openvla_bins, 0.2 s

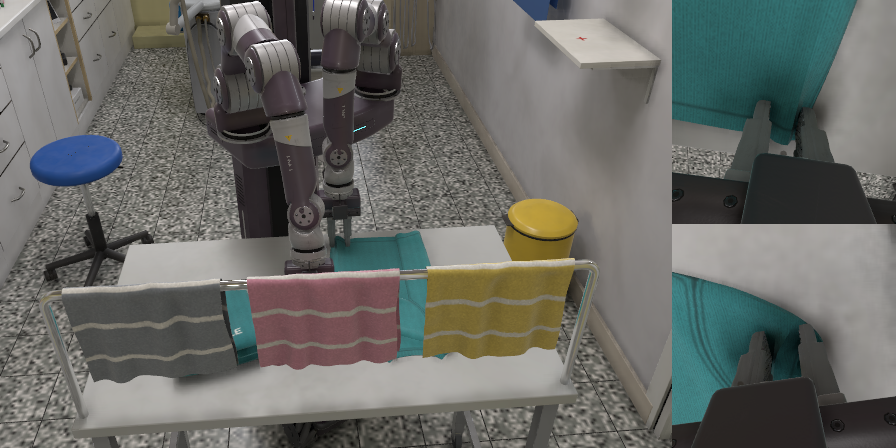R -48 192 1269, 4 97 26, -100 5 -6, 27. L 8 37 1498, 2 87 49, -100 6 -6, 24. Base. Camera 1696, -1 -82 -57

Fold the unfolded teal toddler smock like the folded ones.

130 128 128 128 128 128 67 129 128 128 128 128 128 61 128 128 128
